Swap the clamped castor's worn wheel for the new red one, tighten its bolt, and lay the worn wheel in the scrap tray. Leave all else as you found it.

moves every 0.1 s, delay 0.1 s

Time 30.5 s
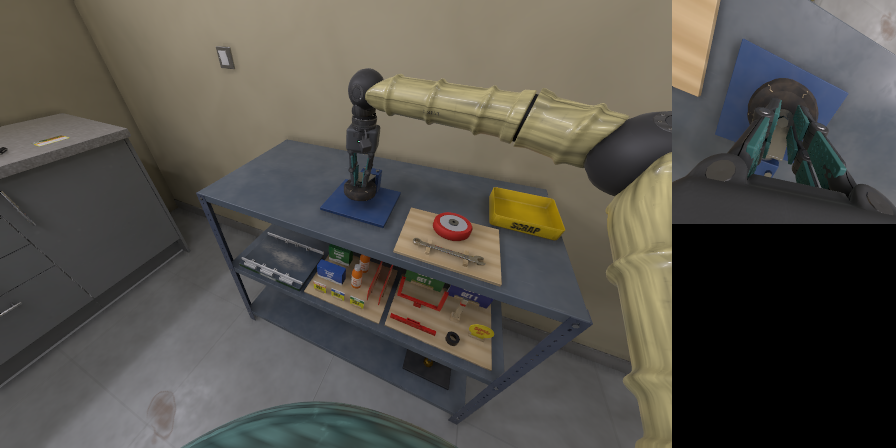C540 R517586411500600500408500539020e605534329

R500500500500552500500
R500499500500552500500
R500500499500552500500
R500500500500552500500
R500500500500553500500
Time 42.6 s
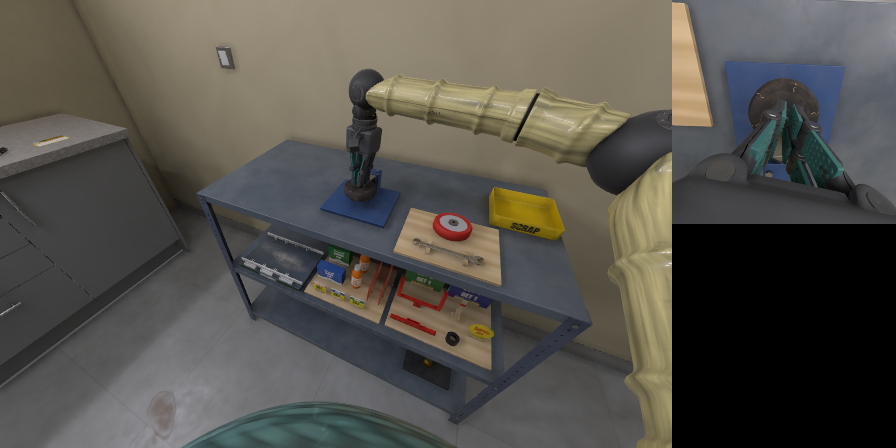C540 R517587410500600500412500548007e605536330

R499499500500455500500
R499499500500474500500
R499499500500490500512
hold
hold
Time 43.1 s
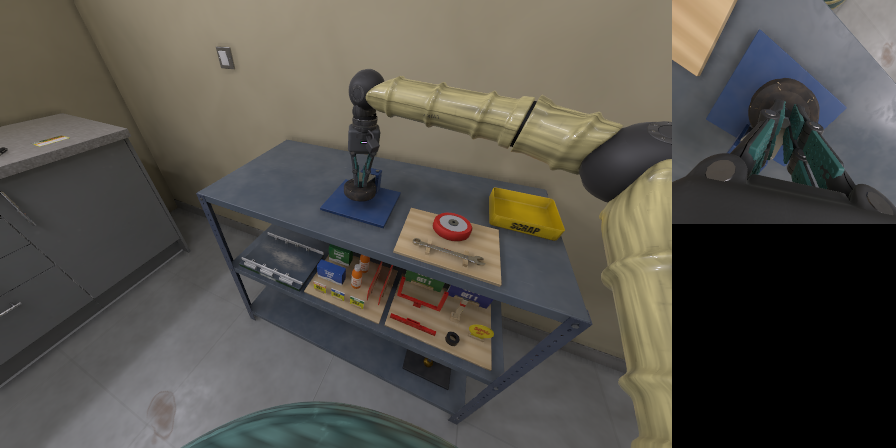C540 R517587411500600500400500506019e606538330

hold
R499501500500508500500
R499500500500529500500
R500500500500546500500
R500500499500551500500
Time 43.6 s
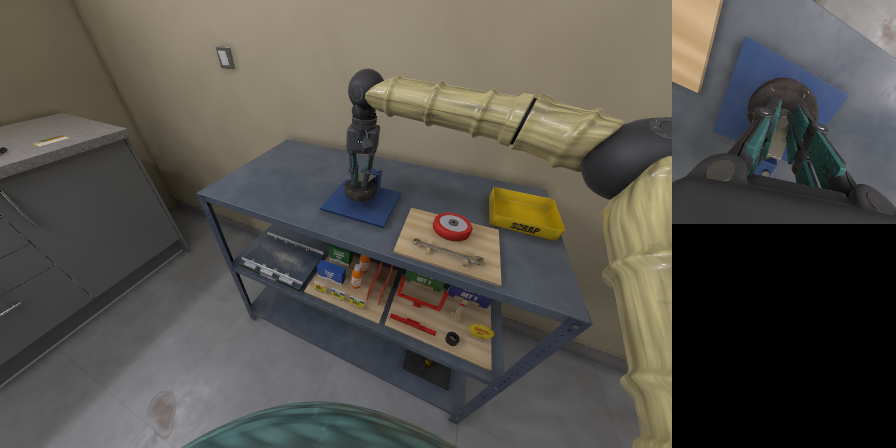C540 R517586411500600500410500543020e605536330

R500500499500552500500
R500499500500553500500
R500500500500552500500
R500499500500552500500
R500500500500552500500
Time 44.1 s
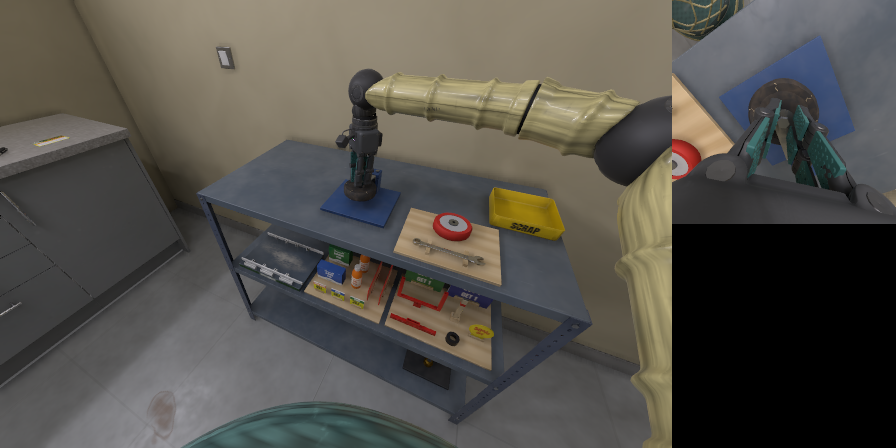C540 R517587411500600500477500597020e604530328

R500500500500552500500
R499499500500552500500
R500499499500553500500
R500500500500553500500
R500500500500552500500
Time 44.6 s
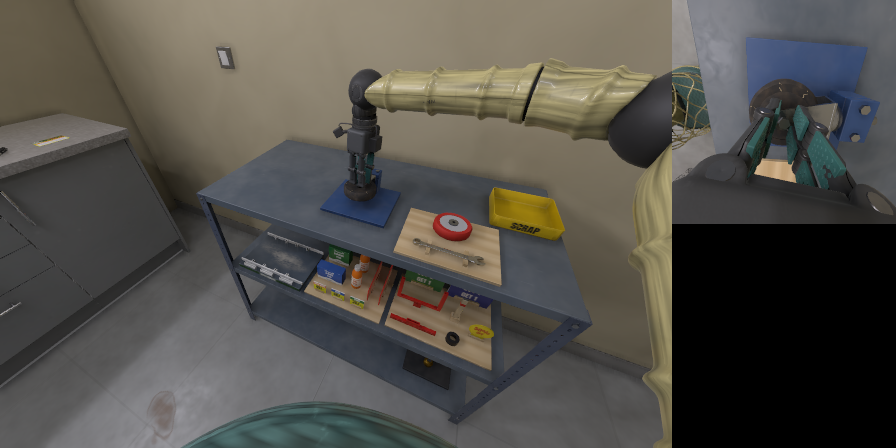C540 R517587411500600500576500565020e600519325

R500500500500552500500
R500500500500553499500
R500500500500554499500
R500500499500555500500
R501500499500555500500
